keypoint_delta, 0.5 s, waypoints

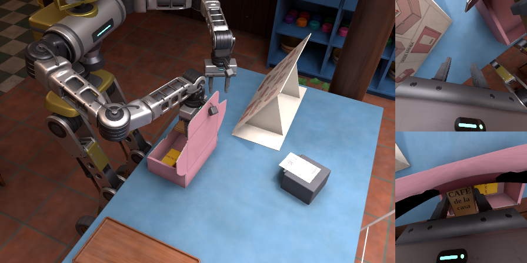R -3 909 936, 0 100 -1, -49 -1 -87, 56. L 90 862 1098, 0 100 0, -100 0 -7, 46. Base. Camera 1023, 1 70 71, 100 -1 0

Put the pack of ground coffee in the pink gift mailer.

R500526500495499492505499509 L500500500 B500500500
